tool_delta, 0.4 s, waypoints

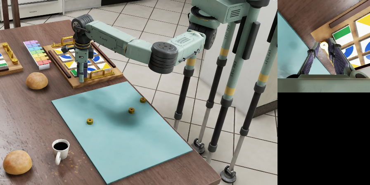R -143 940 1377, 0 100 0, -3 0 100, 27. Base. Camera 986, 7 59 81, 99 -11 0

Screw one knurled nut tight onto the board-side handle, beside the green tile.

R500500500500500401500 B500500500
